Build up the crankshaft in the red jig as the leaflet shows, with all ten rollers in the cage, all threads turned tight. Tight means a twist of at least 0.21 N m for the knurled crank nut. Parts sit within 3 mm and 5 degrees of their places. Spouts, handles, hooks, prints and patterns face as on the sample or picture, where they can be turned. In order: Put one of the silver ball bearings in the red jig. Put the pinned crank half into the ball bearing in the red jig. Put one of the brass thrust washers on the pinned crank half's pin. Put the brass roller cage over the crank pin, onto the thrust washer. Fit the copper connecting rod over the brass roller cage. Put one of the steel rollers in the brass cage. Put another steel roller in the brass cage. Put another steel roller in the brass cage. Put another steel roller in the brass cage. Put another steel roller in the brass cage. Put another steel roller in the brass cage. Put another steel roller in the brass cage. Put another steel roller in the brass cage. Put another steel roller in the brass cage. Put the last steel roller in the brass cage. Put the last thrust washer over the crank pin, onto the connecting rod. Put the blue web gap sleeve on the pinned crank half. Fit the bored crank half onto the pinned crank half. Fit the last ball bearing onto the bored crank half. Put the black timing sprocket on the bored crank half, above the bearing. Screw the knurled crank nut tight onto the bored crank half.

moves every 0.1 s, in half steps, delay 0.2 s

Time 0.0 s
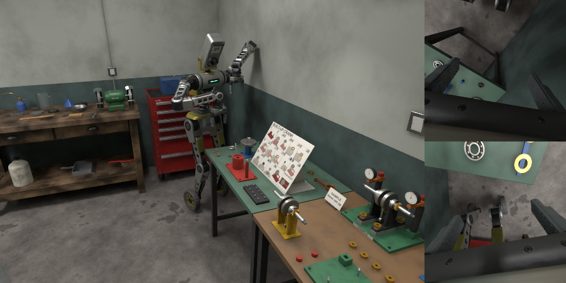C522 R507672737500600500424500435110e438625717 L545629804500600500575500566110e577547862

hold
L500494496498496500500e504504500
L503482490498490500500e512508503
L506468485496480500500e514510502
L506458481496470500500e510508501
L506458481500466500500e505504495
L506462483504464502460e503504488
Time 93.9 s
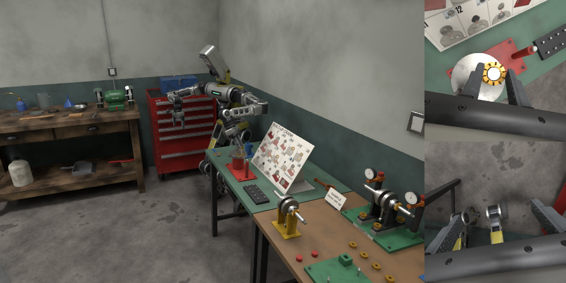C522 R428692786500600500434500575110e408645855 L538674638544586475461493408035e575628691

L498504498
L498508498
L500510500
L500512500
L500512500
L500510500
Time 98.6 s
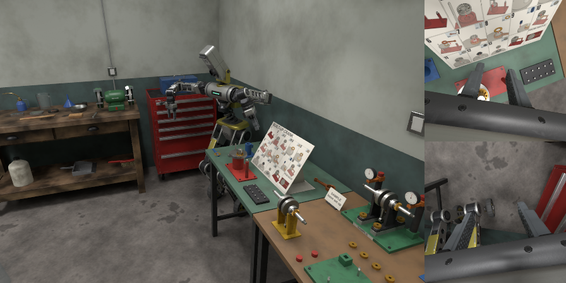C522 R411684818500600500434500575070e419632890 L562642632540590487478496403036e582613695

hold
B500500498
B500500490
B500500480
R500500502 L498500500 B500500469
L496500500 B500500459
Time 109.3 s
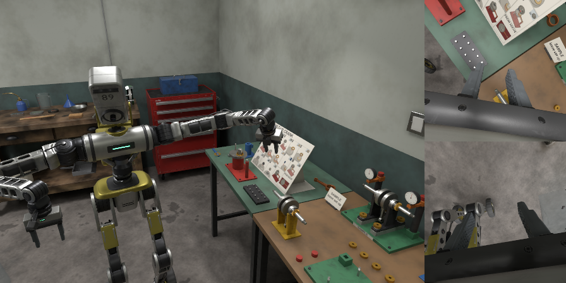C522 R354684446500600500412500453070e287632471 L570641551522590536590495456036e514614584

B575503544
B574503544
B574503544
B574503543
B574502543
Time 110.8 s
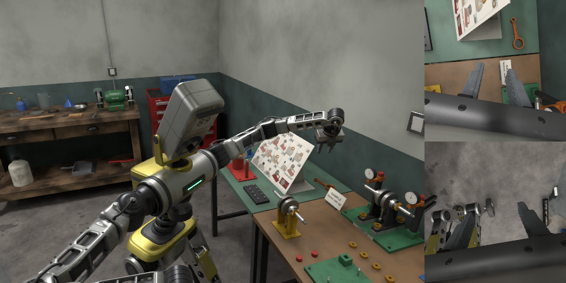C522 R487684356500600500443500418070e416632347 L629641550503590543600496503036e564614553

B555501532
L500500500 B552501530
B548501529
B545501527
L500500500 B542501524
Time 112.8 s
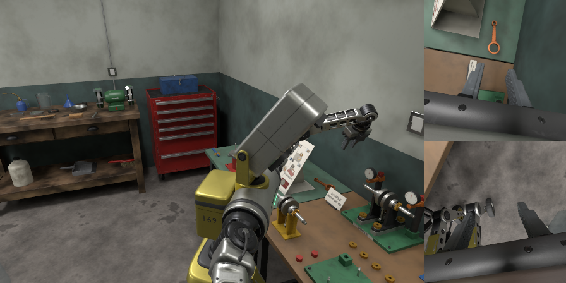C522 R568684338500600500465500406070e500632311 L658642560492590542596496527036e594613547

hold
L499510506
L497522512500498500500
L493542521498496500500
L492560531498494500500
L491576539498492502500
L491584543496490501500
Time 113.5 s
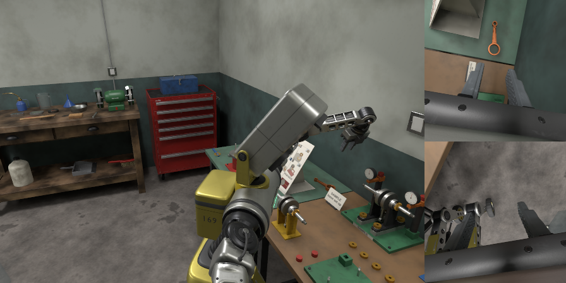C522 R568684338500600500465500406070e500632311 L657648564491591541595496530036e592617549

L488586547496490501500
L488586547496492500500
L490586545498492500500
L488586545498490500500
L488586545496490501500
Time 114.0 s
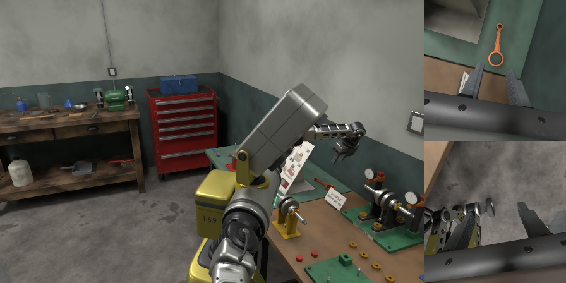C522 R568684338500600500465500406070e500632311 L654672576487592537593498538036e589623552

L490586545496492501500
L493584537498494500500
L492578529498494500500
L496560518
L499542508
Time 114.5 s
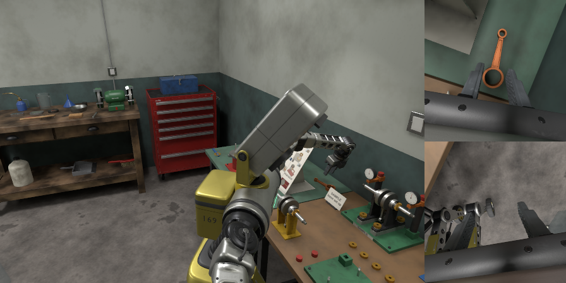C522 R568684338500600500465500406070e500632311 L651695588483593534589500545036e594628548

L500526500
L500512498
hold
L500500500
hold
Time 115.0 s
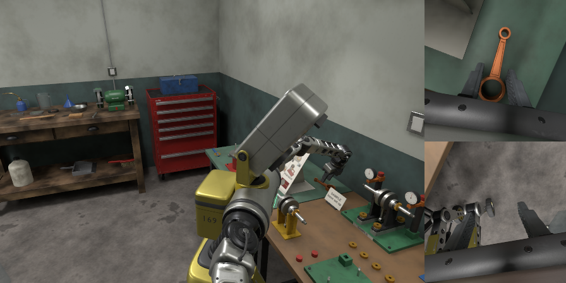C522 R568684338500600500465500406070e500632311 L651704589483593533589500546036e596631547

hold
L502508502
L503518504500502500500
L503528504
L503532504500502498500
L502530502
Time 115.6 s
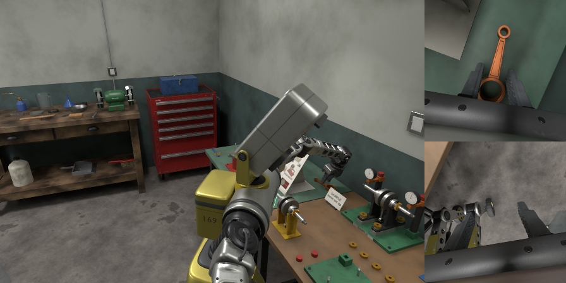C522 R568684338500600500465500406070e500632311 L651708590483593533589500545036e598633545

L500522500500502500500
L500510500
hold
L500500500
L500500500500500500474
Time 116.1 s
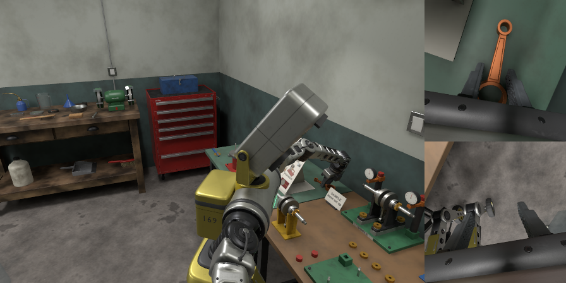C522 R568684338500600500465500406070e500632311 L652712590484593533590500544036e600636543

hold
hold
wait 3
L500488500
L500472500
L500446500e486464516
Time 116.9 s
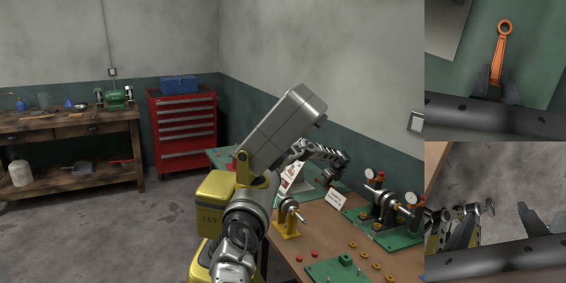C522 R568684338500600500465500406070e500632311 L652712590484593533590500544018e599635544

L500426500
L500414500
L498412498
L495412493500510502500
L490412487496524501500
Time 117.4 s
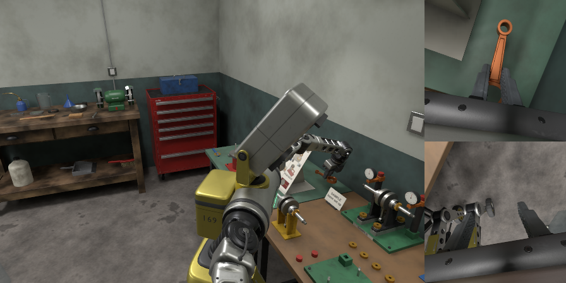C522 R568684338500600500465500406070e500632311 L652694590484593533590500544018e594626549

L481420475492542503500
L474432465490558503500
L471442460489564505500
L471448458487566504500
L471450456487568504500
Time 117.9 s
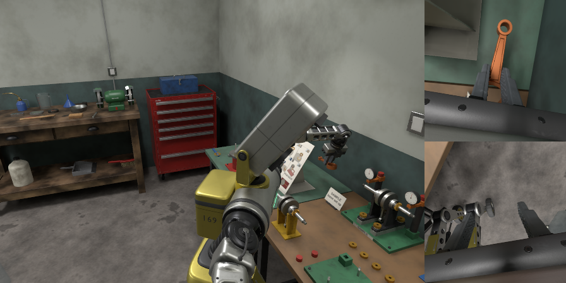C522 R568684338500600500465500406070e500632311 L647673584494595532600503509018e577627558

L469450456487568504500e465526510
L469450456489568505500
L471450456490568503500
L469450456490568503500
L469450456492568501500
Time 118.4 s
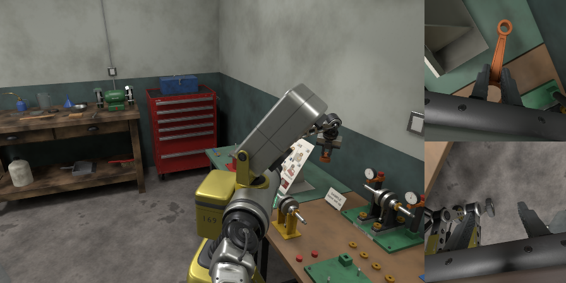C522 R568684338500600500465500406070e500632311 L638659573508597521585505447018e566633562

L472448454492570497500e477494505
L470448454494570497500e473484507
L470448454495568495500e477484505
L469448456495568493500e477480505
L469448456497568492500e475478505
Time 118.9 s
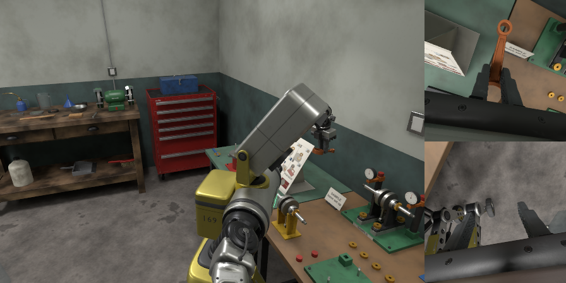C522 R568684338500600500465500406070e500632311 L630645561518598506534499406018e560632563

Re500502500 L469448456497568490500e475478503
Re500504500 L467448456497566490500e477478503
Re500504500 L467448456497566490500e480476501
L467448456496568487500e482476500
L469448456496566487500e486474498
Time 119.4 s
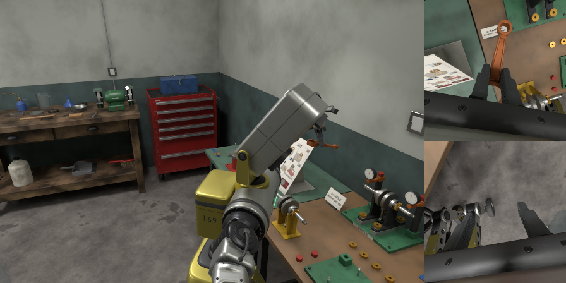C522 R568684338500600500465500406070e500632311 L621631548526596489471497404018e553625564

L471456462497556490500e486470498
L475464471499546492500e488478499
L484476482499530494500e492486499
L493488491498516498500e496492500
hold
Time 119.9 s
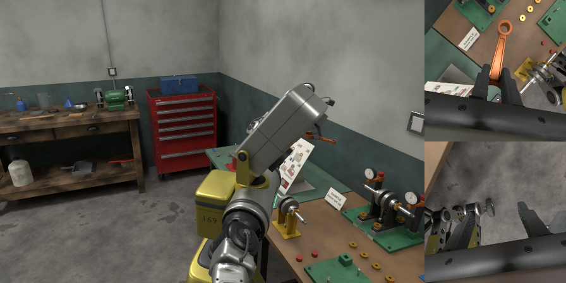C522 R568684338500600500465500406070e500632311 L613619538525593473426500432018e550619564

L500498498
hold
hold
hold
B497500495
B492500485
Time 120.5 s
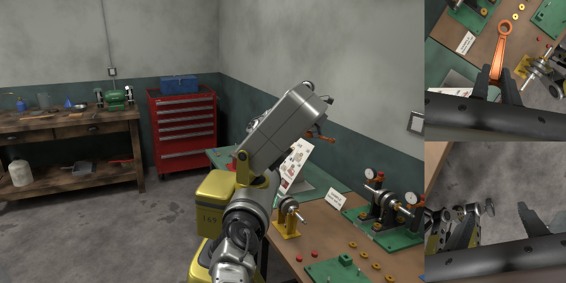C522 R568684338500600500465500406070e500632311 L612618538524593471423500436018e550619563

B486500475
B481501465
R498500500 B476501456
R498500500 L500500500 B471501448
B467502441
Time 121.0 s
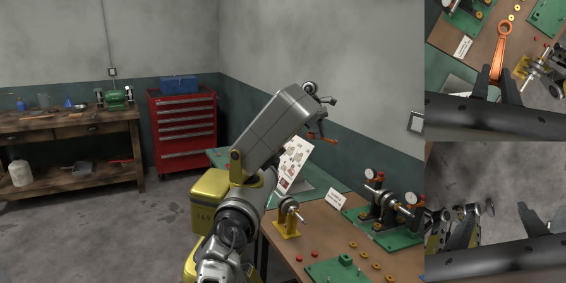C522 R552684336500600500457500410070e479632317 L614618531521593469418500443018e555619563

R498500500 B464502434
L500498500 B461503429
R498500500 L500498498 B459503425
B458503422
B458503421
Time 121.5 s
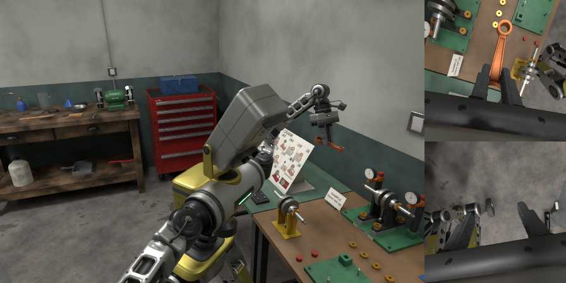C522 R508684340500600500437500423070e430632341 L616618514513593465407500464018e567619559

B458503422
B458503424
B460503427
B462503431
B465502436
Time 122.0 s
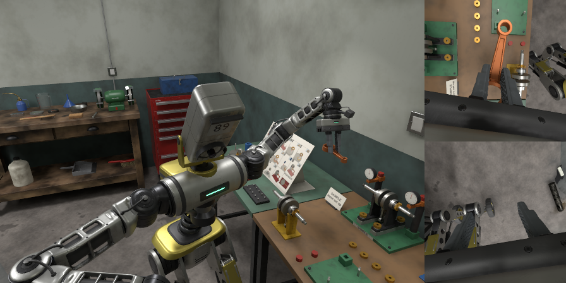C522 R457684359501600500417500445070e384632382 L613618493502593463400500493018e579619550

B469501442
B474501450
R502500498 B478501460
L502500502 B483501469
B488500478
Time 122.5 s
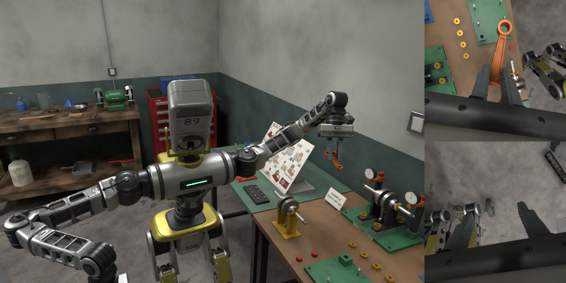C522 R423684384500600500406500466070e360632418 L605618477494593463401500517018e585619542

B494500489
R502500498 L500498500
hold
hold
hold
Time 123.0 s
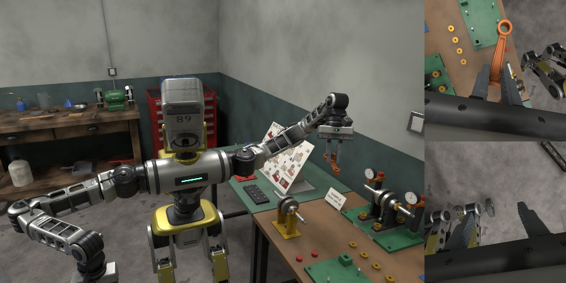C522 R419684389500600500405500470070e357632426 L604618475492593464402500521018e586619541

hold
hold
B498500502
B491500506
B482500513
B472500520
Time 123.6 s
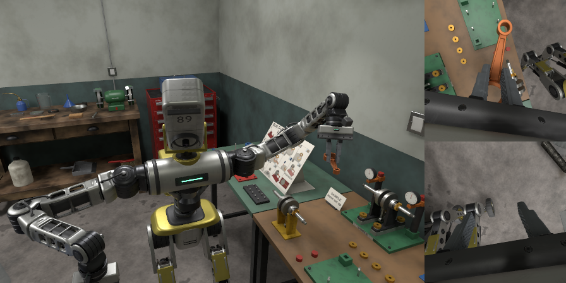C522 R419684390500600500405500469070e357632426 L604618479492593464402500520018e585619543

B462499527
L500498504 B454498532
R500498502 B448498537
B442498541
R502500500 B438498545
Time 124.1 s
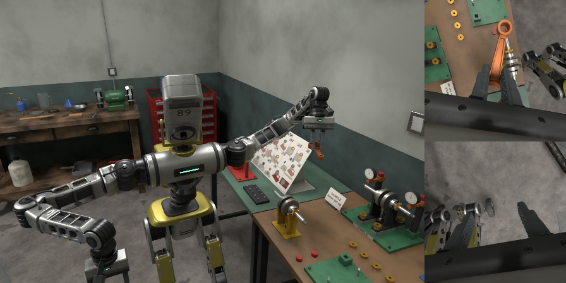C522 R423684405500600500409500459070e357632434 L597618512496593463400500510018e571619575

B435497547
L498498502 B433497548
B433497548
B434497548
B436497546
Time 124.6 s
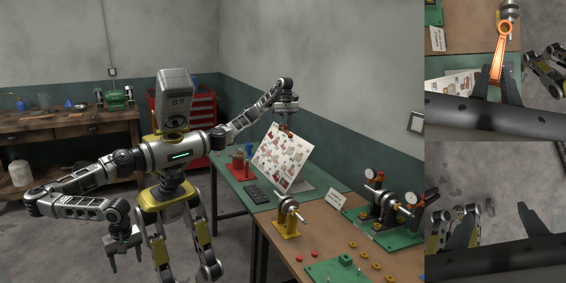C522 R425684434500600500419500442070e355632448 L574618574504593463401500490018e541619626

B440497543
B446498539
B453499534
B460499529
B468499523
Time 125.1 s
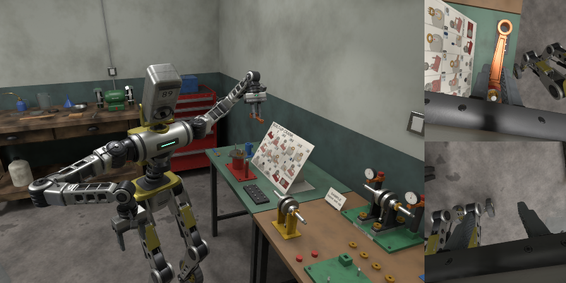C522 R423684454500600500428500431070e352632460 L551618614509593464403500476018e506619665

L500498496 B477499516
R498502498 B487500509
L502500496
hold
L502500498
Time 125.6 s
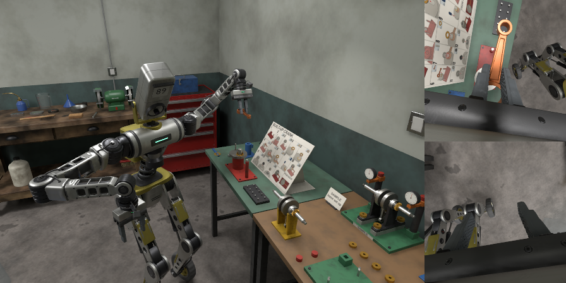C522 R421684462500600500431500427070e349632464 L541618628511593464404500471018e493619676

hold
R500498500
hold
hold
L500510500
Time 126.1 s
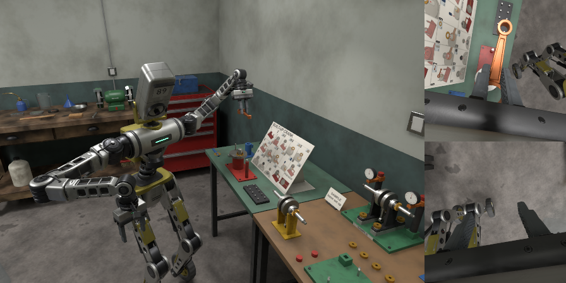C522 R422684462500600500431500427070e349632464 L541618628511593464404500471018e494619676

L500526500e472496511
L498548502e447486518
L498568504e433484520
L498586504500498500500
L498596504
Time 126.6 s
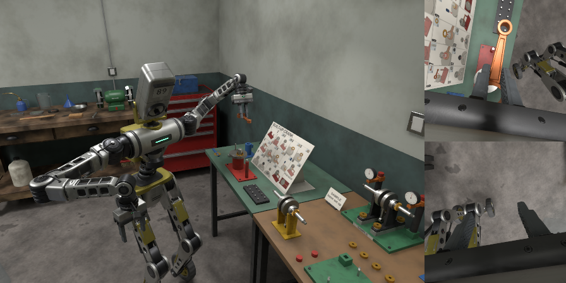C522 R422684462500600500431500427070e349632464 L541629628511593464404500471018e484617680

L498598504
L498598504
L498598504500498498500
L498598504
L498590504e486518502
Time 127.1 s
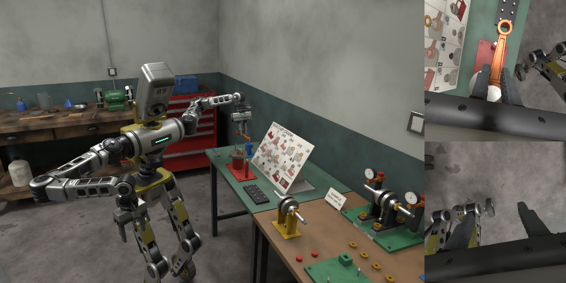C522 R422684462500600500431500427070e349632464 L541659629512593464405500469018e473620682

L498580502
L500562502
L500544502
L500526500
L500512500
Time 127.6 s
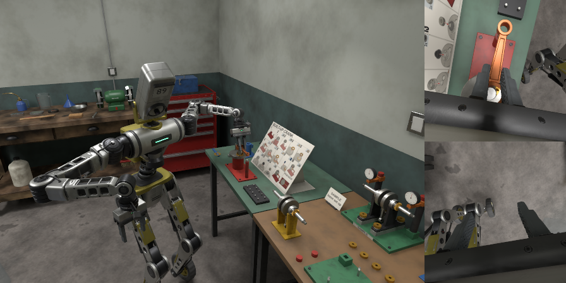C522 R422684462500600500431500427070e349632464 L540676629512593464405500469018e470623683

hold
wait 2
L500500500
L500502500
L500504500500500502500
L500504500
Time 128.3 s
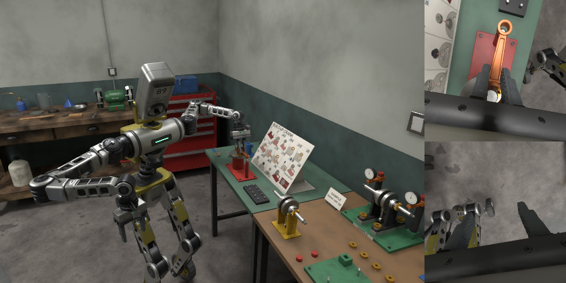C522 R422684462500600500431500427070e349632464 L540678629512593465405500469018e470623683

hold
hold
hold
L500500500
L500504500500500498500
L500508500
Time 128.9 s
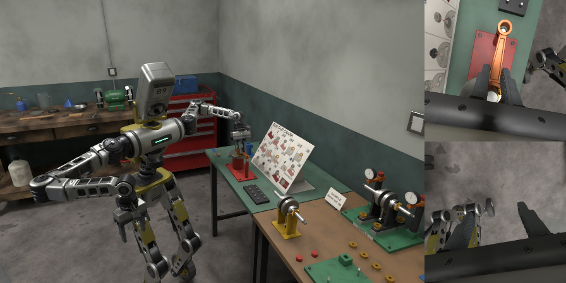C522 R422684462500600500431500427070e349632464 L541679629511593464405499469018e471623683

L500508500
L500508500
L500508500
L500508500
L500508500
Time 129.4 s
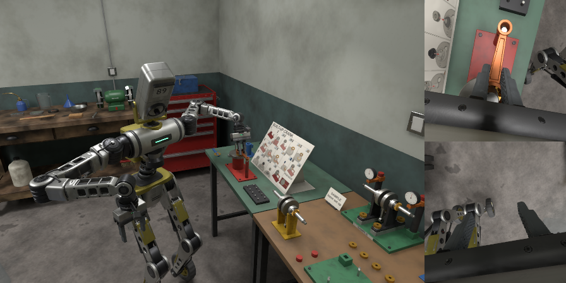C522 R422684462500600500431500427070e349632464 L541682629512593465405500469018e471623683

L500508500
L500506500
hold
hold
L500502500500500500510
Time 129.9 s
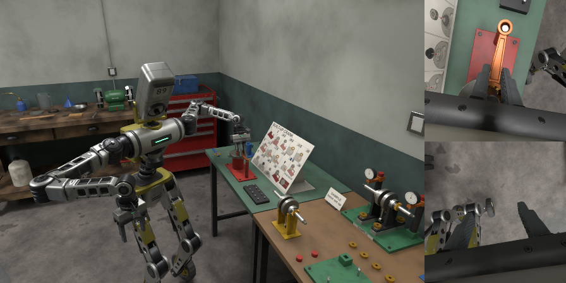C522 R422684462500600500431500427070e349632464 L541684629512593464405500469018e471623683

hold
hold
hold
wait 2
L498488500
L498472500e494506501
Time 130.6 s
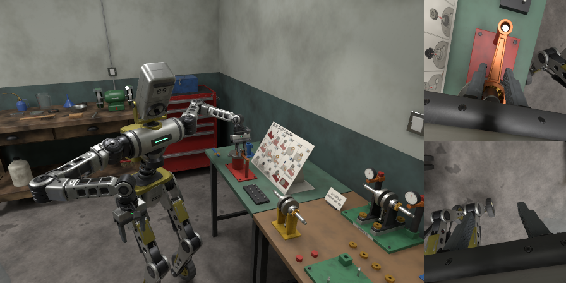C522 R422684462500600500431500427070e349632464 L541684629512593464405500469028e471623682

L500450500
L503436494500500500491
L508446471506500503500
L515466443513500506500
L521502426517500506500
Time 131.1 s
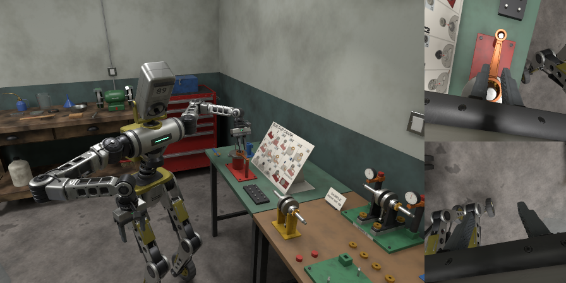C522 R422684462500600500431500427070e349632464 L541671627511593466405500469019e473622682

L523532416519500506500
L523542414521500507500e616512458
L525542414521500507500
L527542415519500506500
L523544414519500506500
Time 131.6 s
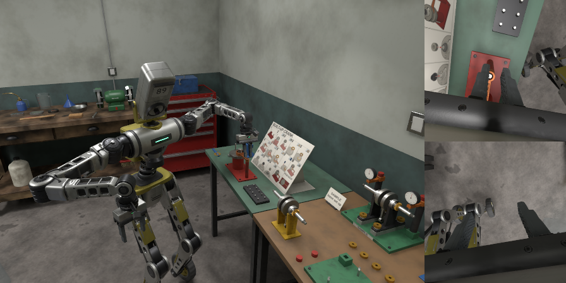C522 R422684462500600500431500427070e349632464 L547678604505599484405500469019e503622672

L520550424518500504500
L516556438514500504500
L511562459510500503500
L507564479
L503558492
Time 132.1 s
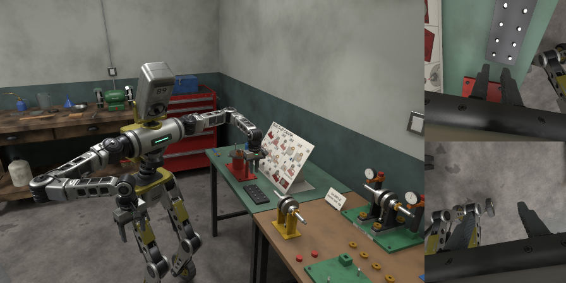C522 R422684461500600500431500427070e349632464 L552692586500600499405500469019e524629652

L500544498
L500528500
L500514502
L500504500
hold
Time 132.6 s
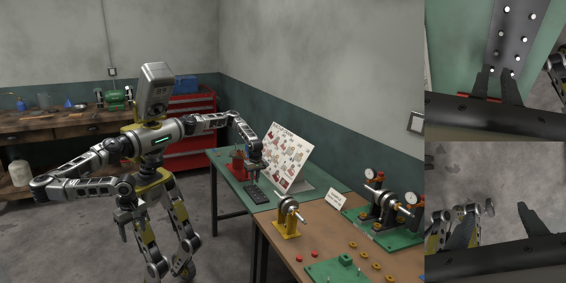C522 R422684462500600500431500427070e349632464 L552703585500600500405500469019e525632650

hold
L501510504
L503522506
L503526506
L500524502502500500500
L500514500
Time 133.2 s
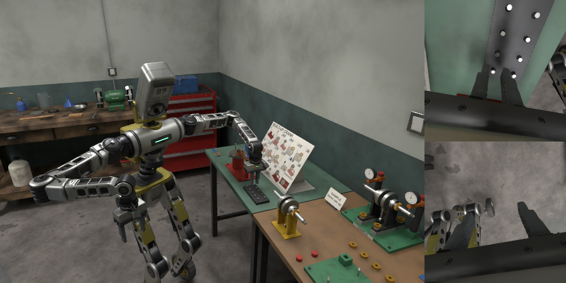C522 R422684462500600500431500427070e349632464 L553706586500600500405500469019e525633650

hold
L500500500
L500500500500500500487
hold
L500500500
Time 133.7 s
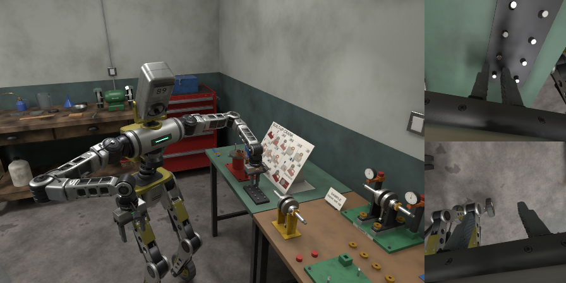C522 R422684462500600500431500427070e349632464 L553709586500600500405500469019e526633649

hold
hold
L500500500500500500497
hold
hold
L500488500500500500506
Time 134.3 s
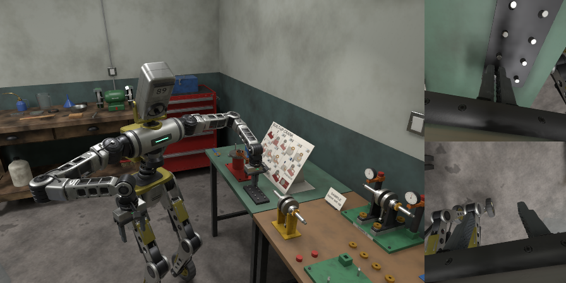C522 R422684462500600500431500427070e349632464 L553709586500600501405500469005e526633649

L500472500
L497446506
L494426513
L492416529
L488414545
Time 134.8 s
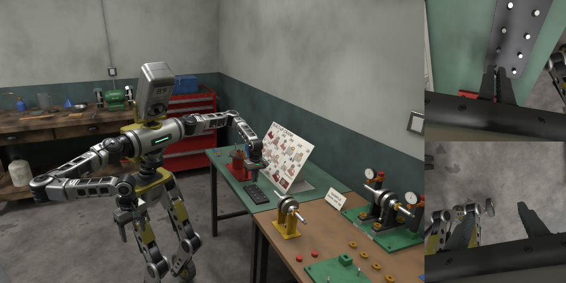C522 R422684462500600500431500427070e349632464 L552698587500600500405500469006e524630652

L483416556
L480418562
L479420568
L479426572e444488547
L476440580e436492546
